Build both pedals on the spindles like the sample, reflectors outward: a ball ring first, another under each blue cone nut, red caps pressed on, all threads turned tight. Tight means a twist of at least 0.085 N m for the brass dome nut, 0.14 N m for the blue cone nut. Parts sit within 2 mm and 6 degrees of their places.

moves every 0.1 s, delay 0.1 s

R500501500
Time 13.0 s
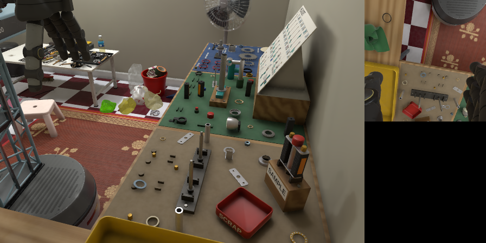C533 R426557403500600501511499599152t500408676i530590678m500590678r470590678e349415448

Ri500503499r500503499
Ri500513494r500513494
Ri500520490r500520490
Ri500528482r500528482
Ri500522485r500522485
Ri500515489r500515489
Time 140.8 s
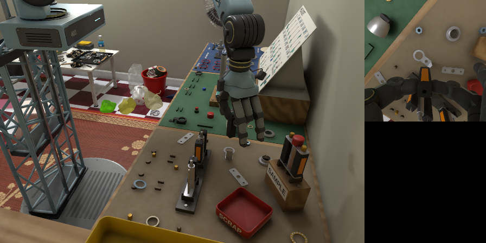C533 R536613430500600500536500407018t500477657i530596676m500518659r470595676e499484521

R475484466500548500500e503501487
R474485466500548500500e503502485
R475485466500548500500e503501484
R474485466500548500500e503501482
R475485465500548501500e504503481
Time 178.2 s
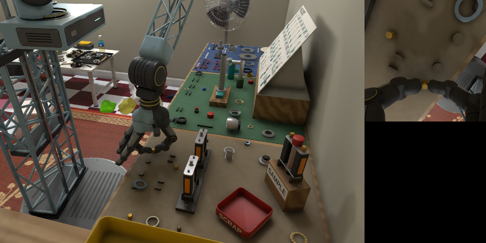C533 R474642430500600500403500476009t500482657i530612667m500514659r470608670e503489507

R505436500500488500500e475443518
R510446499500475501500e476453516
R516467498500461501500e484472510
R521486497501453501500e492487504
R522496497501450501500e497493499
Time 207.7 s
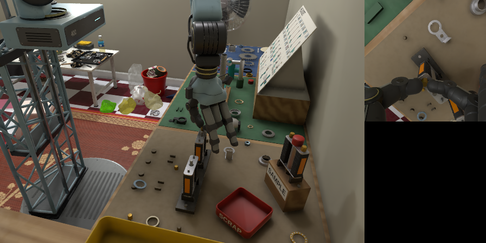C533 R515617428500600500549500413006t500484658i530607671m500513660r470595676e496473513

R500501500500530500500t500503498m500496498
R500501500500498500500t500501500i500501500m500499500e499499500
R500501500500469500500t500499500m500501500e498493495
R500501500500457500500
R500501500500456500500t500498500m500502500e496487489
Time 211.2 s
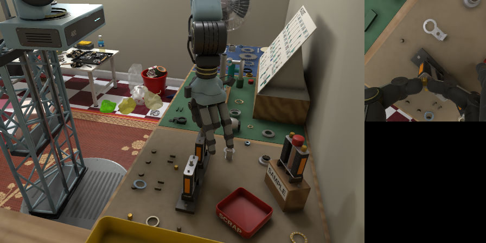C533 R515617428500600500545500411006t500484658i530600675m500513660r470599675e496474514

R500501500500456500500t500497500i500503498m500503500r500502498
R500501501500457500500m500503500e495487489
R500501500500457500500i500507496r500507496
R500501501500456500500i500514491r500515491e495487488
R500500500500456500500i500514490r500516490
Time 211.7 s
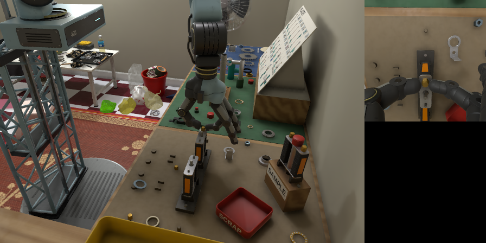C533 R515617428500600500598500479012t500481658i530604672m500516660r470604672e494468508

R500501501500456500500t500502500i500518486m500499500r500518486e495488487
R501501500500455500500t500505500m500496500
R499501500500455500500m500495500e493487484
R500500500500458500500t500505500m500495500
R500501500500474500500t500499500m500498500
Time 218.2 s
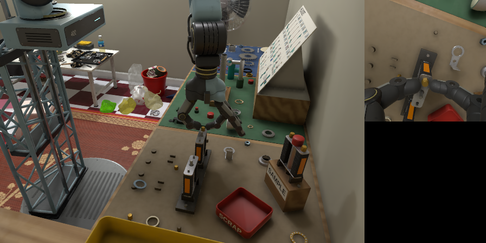C533 R515618429500600500600500509013t500481658i530616665m500517660r470616664e494466506

R500501500500455500500m500495500
R499501500500457500500t500505500i500503497m500495500e494487486
R500500500500472500500t500499500m500499500
Rt500501498i500499500m500497497r500499501
Rt500502497i500498502m500494496r500494505
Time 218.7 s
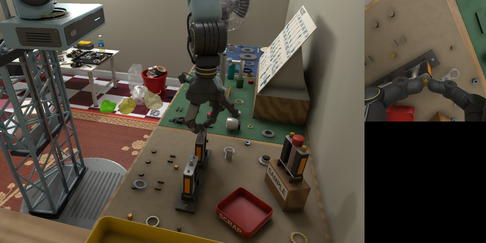C533 R515617429500600500572500569006t500484658i530622659m500514661r470624658e491460499

R500501501500500500500t500502498i500497503m500495497r500493506
Rt500504498i500496503m500494497r500492506
Ri500495504r500492506
R500501500500503500500i500494505m500493497r500492506
R499501500500517500500t500505497i500492505r500492505
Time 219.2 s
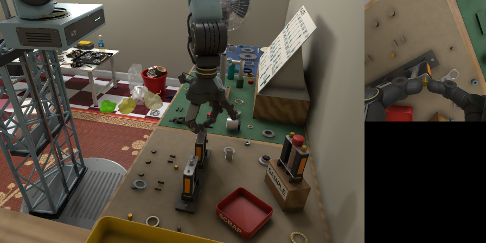C533 R515618429500600500572500569006t500484658i530616665m500513660r470614665e491460499

R499502500500534500500i500494504r500492505
R500502500500543500500i500495503r500492505e506513518
R500502499500545500500i500493504r500492505
R500502499500545500500r500492504e506515518
R499502499500544500500i500494504r500495502
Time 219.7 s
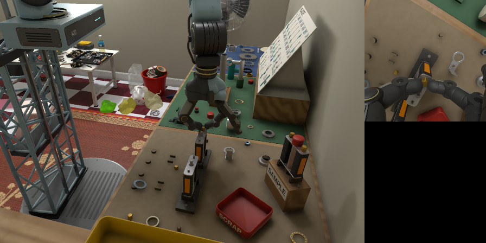C533 R515618429500600500599500510006t500484658i530605671m500513660r470602673e493465505

R500502500500544500500i500494503r500497501
R499502499500544500500i500496502r500496502e504512513
R499502499500543500500i500499500
R500502500500543500500i500498501e504513513
R500501500500543500500
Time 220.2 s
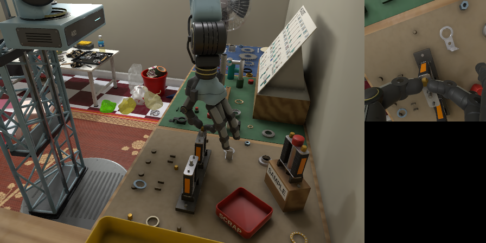C533 R515618428500600500581500442006t500484658i530599675m500513660r470596676e496472512

R500501500500543500500e503511511
R499502500500543500500
R499502500500535500500t500504498m500495497e502509508
R499501499500504500500t500501499m500498499
R499502500500474500500t500499500i500501500m500501500e498493495
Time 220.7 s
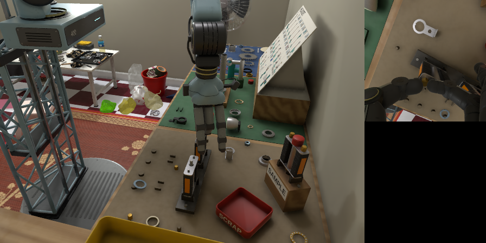C533 R515618428500600500518500402006t500484658i530597676m500513660r470595677e497477517

R499501500500459500500
R500501500500456500500t500498500m500502500e496488491
R501501500500456500500t500498500m500502500
R500501500500456500500t500498500i500499500m500502500e497490490
R501500500500457500500m500502500
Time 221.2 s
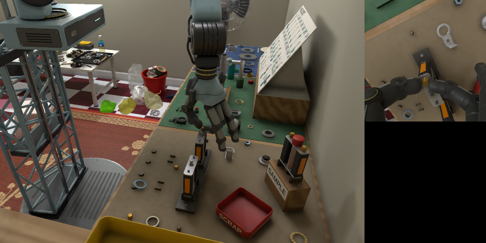C533 R514618428500600500575500434009t500482658i530598676m500515660r470595677e496473513

R500501501500457500500i500511493r500514493
R500501500500456500500i500520488r500519490e495487487
R500501500500456500500i500520487r500518489
R500501501500456500500t500502500i500518486m500498500r500519485e495488487
R500501500500455500500t500505500m500495500
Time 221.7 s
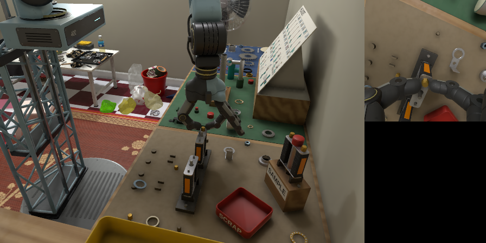C533 R515618429500600500599500516012t500481658i530616664m500517660r470613667e494466506

R499501500500455500500i500508493r500510492e493486485
R499501500500462500500t500504500m500495500
Rt500499500m500498499
R500501500500503500500t500501498i500501499m500496497r500497502
R501502500500524500500t500502498i500496503m500494496r500493506e504508512
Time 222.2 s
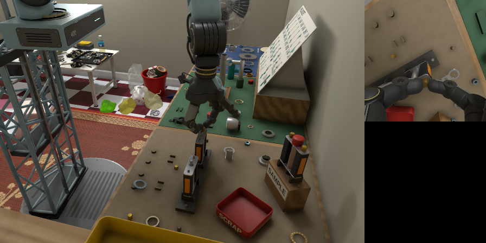C533 R514618429500600500574500568006t500484658i530622659m500514661r470625657e491460499

R500502500500539500500t500504498i500493505m500493497r500493506e507514520
R500501500500544501500i500493505m500493497r500492506e508518525
R500501499500545500500t500505498i500496503m500493497r500492506e507518522
R500502499500545500500t500505497i500498501r500492506
R499502499500544500500r500492505e504512514
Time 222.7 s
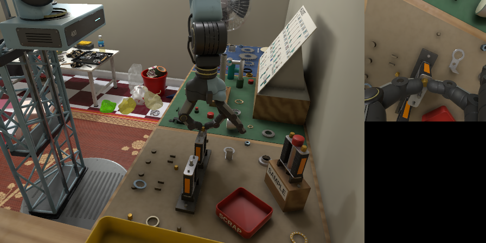C533 R515618429500600500600500503005t500484658i530609670m500513660r470614666e494468508

R499502499500543500500i500501500r500492505
R499502500500543500500r500492505e504512512
R499501499500543500500i500503498r500492505
R500501500500543500500i500499500m500492496r500492504e503511511
R499502500500543500500i500497502r500495502
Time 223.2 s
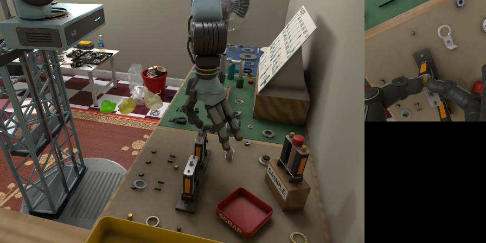C533 R515618428500600500577500436006t500484658i530608670m500514660r470603673e496474514

R500501500500543500500e502510510
R500501500500532500500i500496502r500496501
R500502500500515500500i500499500
hold
Ri500497501
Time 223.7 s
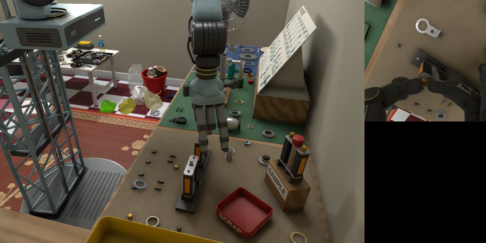C533 R515618428500600500526500404006t500484658i530603673m500513660r470595676e498479518

hold
R499501500500498500500t500502499i500498501m500496498
R499501500500496500500t500499500i500502499m500499500
R500502500500495500500i500503499m500501500
R500502500500495500500
R500501500500486500500t500498500m500502500e499497499
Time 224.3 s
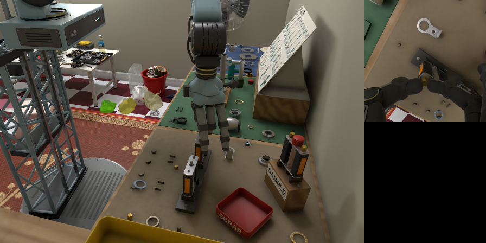C533 R514618428500600500531500405006t500484658i530603673m500513660r470594676e497478518

R500501500500471500500t500498500i500501499m500503500r500502499
R500502500500460500500t500497500m500503500e497490493
R501502500500457500500
R501501500500457500500i500510493r500515492e497489491
R500501501500456500500i500515490r500520489
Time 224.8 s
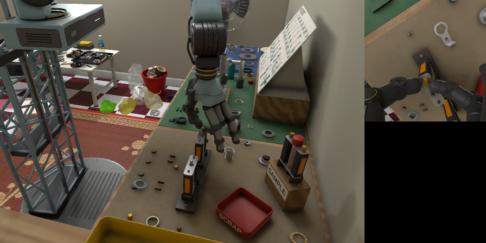C533 R515618428500600500575500433012t500481658i530604672m500517660r470596675e497475514

R500502500500456500500i500515489r500517490e496488490
R501502501500456500500i500511491r500516489
R500502500500456500500t500501500i500507494m500499500r500512491e496488489
R500501500500456500500t500504500i500505496m500496500
R500501500500456500500t500505500m500495500e495488487
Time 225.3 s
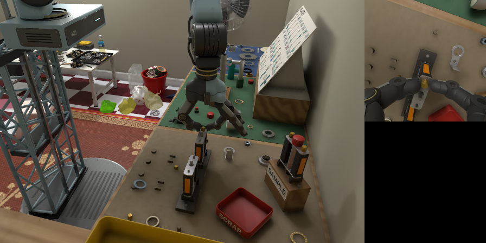C533 R515618429500600500600500508013t500481658i530622659m500517660r470621660e495469508

R500501500500467500500m500495500
R500501501500484500500t500499500m500499499
R500501500500497500500t500505497i500497503m500490494r500498502
R500502500500502500500t500511493i500494505m500480487r500494505
R500502500500512500500t500516489i500493506m500475483r500491508
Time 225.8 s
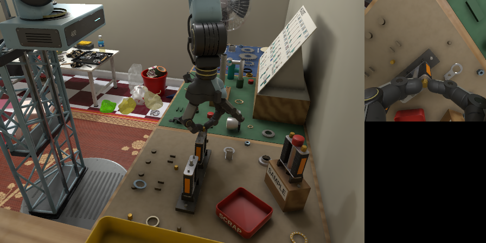C533 R515618429500600500585500552007t500483658i530625657m500513660r470624657e493465504

R500502499500528500500t500516490i500492506r500492507e504509511
R500502499500539500500t500517490i500492506m500475484r500492506
R500502500500543500500i500492506m500474483r500492506e505513515
R499502499500544500500i500492505r500494504
R499502499500543500500i500492505e504513513
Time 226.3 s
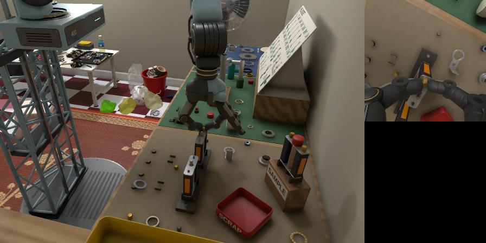C533 R515618429500600500600500505005t500484657i530613666m500513660r470610669e495469509

R500502499500543500500i500492505
R499502499500543500500i500492505r500502499e503511511
R499503499500544500500i500492504
R499503499500544500500e503512510
R499503499500534500500
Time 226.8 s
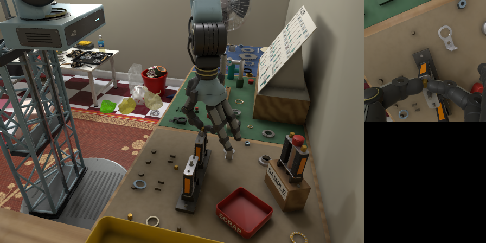C533 R515618428500600500579500439005t500485658i530602673m500513660r470605672e497475515

R499502500500517500500i500496501
hold
R499503500500501500500
hold
Rt500509495m500486492r500501500
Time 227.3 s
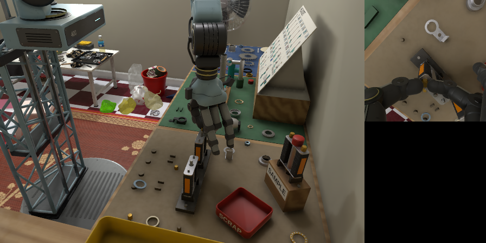C533 R515618428500600500550500413005t500484658i530594676m500513660r470607671e497477517

R499503500500498500500t500500501m500499500
R499503500500496500500t500499500m500501500
R499503500501495500500t500499500r500500501
R499503500500486500500t500498500m500501500e500498498
R500502500500471500500t500498500m500501500r500499501
R500501500500461500500t500496500m500503500e498491493
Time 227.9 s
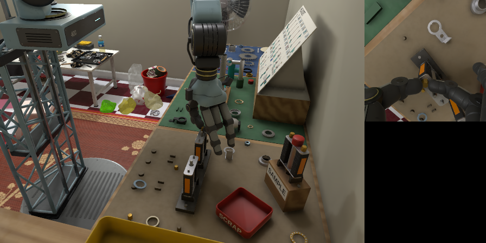C533 R515618428500600500556500417008t500483658i530594676m500515660r470608671e497477516

R500501500500457500500m500503500
R500501500500457500500t500498500r500501499e496488491
R500501501500457500500i500504498m500501500r500503498
R501501501500456500500i500514493m500499500r500510493e495487489
R500500500500456500500t500504500i500530481m500497500r500518486
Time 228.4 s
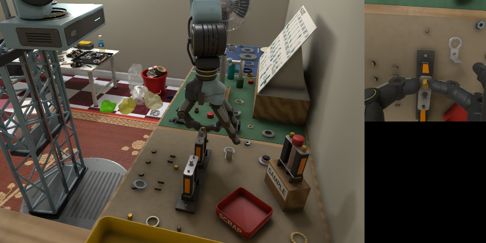C533 R515619429500600500598500483015t500480658i530595676m500518660r470606671e496471510

R500501500500457500500t500505500m500495500e495487489
R500501500500459500500t500505500m500495500
R500501500500473500500t500504500m500495500
Rt500504497i500499501m500491495r500502498
R500502500500500500500t500510493i500493506m500482488r500498502
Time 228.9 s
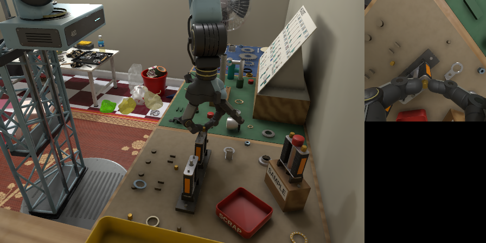C533 R515618429500600500586500552008t500483658i530624657m500514661r470622659e493465504

R500502500500505500500t500515489m500474481r500494505
R500501500500518500500i500492506r500492507e503507510
R500501499500533500500t500517490i500492506m500474482r500491507
R500501500500542501500i500492506r500492506e505513516
R500502499500544500500t500517489i500492505
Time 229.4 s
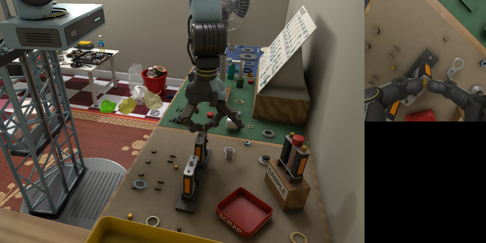C533 R515618429500600500595500530006t500484658i530615665m500513660r470614666e494467507

R500502499500543500500i500492505r500497502e504512513
R499502498500543500500i500492505r500498501
R499503499500543500500i500492505e503511512
R499503499500543500500i500492504m500473482r500498501
R499503500500543500500i500495502r500496502e503512511
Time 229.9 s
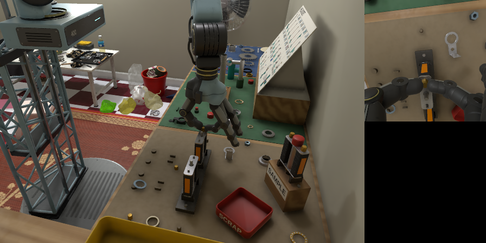C533 R515618428500600500588500453006t500484658i530603673m500513660r470608670e496473513

R499503499500541500500i500497501r500495503
R499503500500527500500i500496502r500495503
R499503499500511500500r500495502e501504503
hold
R499503500
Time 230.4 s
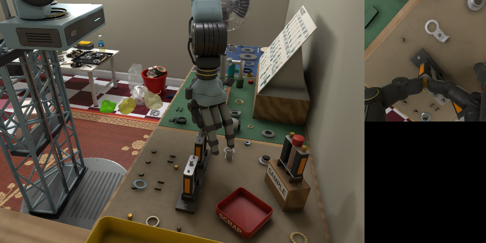C533 R515618428500600500550500413005t500484658i530596676m500513660r470602674e497478517

Rt500513492m500478486r500497501
R499503500500498500500t500505497m500491495r500500501
R499503500500496500500t500499500i500501500m500499500r500501500
R499503500501496500500m500501500
R499503500501494500500t500499500
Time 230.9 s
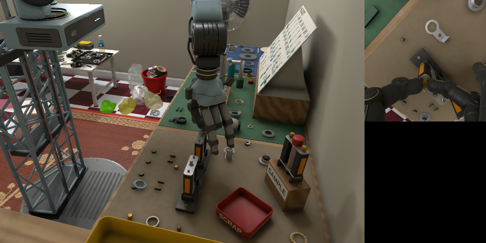C533 R515618428500600499552499414006t500484658i530595677m500513660r470600675e497478517

R499503500500480500500t500498500m500502500e499496496
R499502500500465500500t500497500m500503500
R500502500500458500500t500496500m500503500e497489492
R500501500500457500500m500503500
R500501501500456500500t500499500i500506496m500501500r500506497e496488491
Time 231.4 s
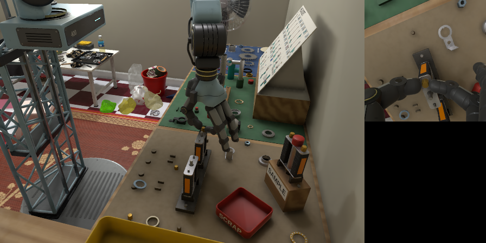C533 R515619428500600500583500444012t500481658i530596677m500517660r470600674e497475514

R500501501500456500500i500515492r500515491
R500501500500457500500t500501501i500527482m500499500r500524483e496488490
R500501500500457500500t500505501i500523483m500495500
R500501500500457500500t500505500e495487488
R500500500500463500500t500505500m500494500
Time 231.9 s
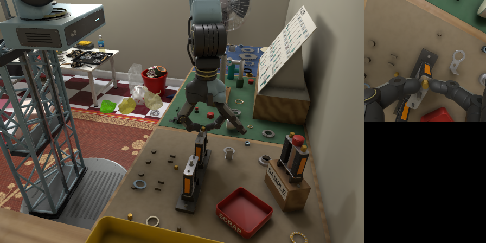C533 R515619429500600500599500513014t500480658i530616665m500518660r470618663e495468507

R500501500500480500500t500501499m500497498r500501499
Rt500507495i500503497m500486491r500498502
R500501500500502500500t500513491i500499500m500478484r500494505
R500501500500510500500t500516489i500496503m500475482r500492507
R500501500500525500500t500515490i500495504m500475483r500492506e503507511
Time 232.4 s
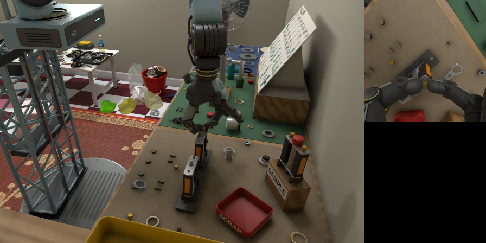C533 R515619429500600500586500552006t500484657i530617664m500513659r470623659e494465504

R500501499500537500500t500516490i500496503m500474483r500492506
R500501499500542500500r500492506e504512516
R500502499500543500500i500498501r500492505
R499502499500543500500r500492505e504512513
R499502499500543500500i500498501
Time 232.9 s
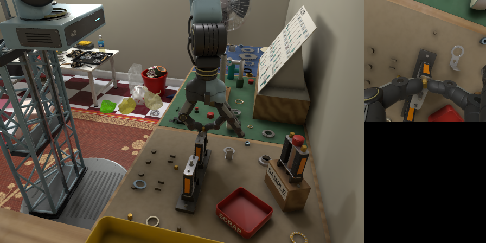C533 R515618429500600500600500492005t500484658i530609669m500513660r470610668e495471510

R499503498500544500500i500496502r500493504e504512511
R499503499500543500500i500495503
R499503499500543500500i500495503r500495503e503511510
R499503500500537500500i500495503r500496502
R499503500500520500500
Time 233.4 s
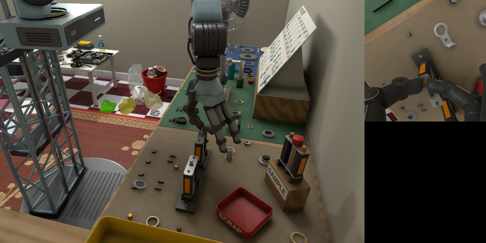C533 R515618428500600500564500424005t500484658i530604672m500513660r470601674e497477516

R499503501500506500500
hold
Rm500474482r500498500
Rt500510494m500483490r500499500
Rt500502499m500497499r500501500
Rt500499500m500500501
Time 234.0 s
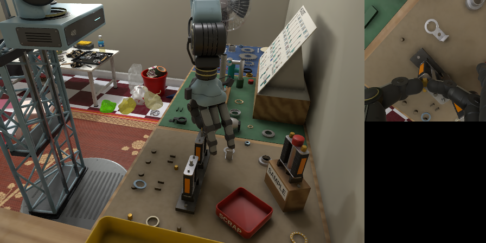C533 R515618428500600500550499413006t500484658i530601674m500513660r470597675e498478517

Rm500501500
Rt500498500m500501500
Rt500498500m500501500
Rt500497500m500503500
R500501500t500495500m500504500
R500497502t500496500m500504500
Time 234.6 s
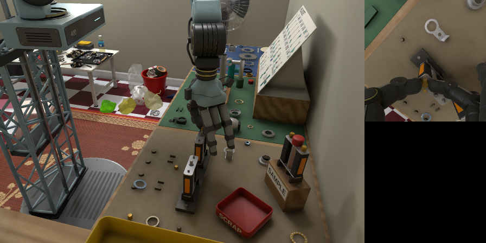C533 R515619428500600500549500413009t500482658i530601674m500515660r470598675e498478517

R498489506500497500500t500498500m500502500
R495486517500492500500t500499500i500512493m500502500r500512492e490485516
R491489534500485500500i500514491r500519488e485481526
R488497550500479500500i500513491r500519487e480478534
R485503560500474501500i500509493r500514489e478478537
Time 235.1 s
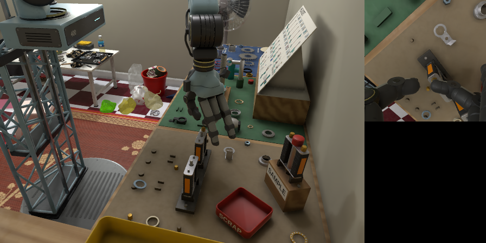C533 R513614436501600500559500420018t500478658i530609669m500519660r470608670e494472523

R483507565500472501500i500511491r500509493e476480539
R484509567500472500500i500509492r500506495e474480538
R483509567500472501500r500504497e473484537
R484509566501471501500i500503497e473485536
R485509566501471501500e472487535
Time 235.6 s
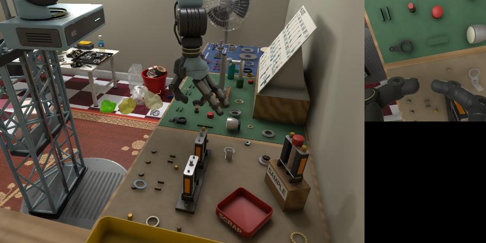C533 R504616469500600499591499458018t500478658i530623658m500520660r470624658e481462543

R487509566500472500500e471489535
R490508568500472500500e469490535
R492508568501472501500e469493534
R495509568501472501500e470496532
R497509568501472500500e470497531
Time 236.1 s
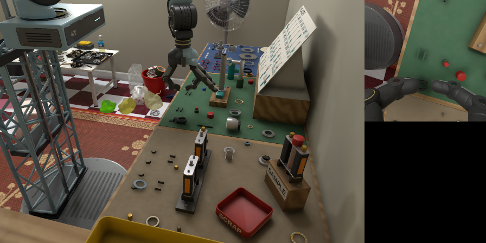C533 R498620505500600499600500510018t500478658i530624657m500520660r470625657e465457562

R499508568500472500500e470499530
R502508568500473500500e471501528
R505508567501473500500e473504527
R507509567501473500500e475507526
R509509567501473500500e477509524
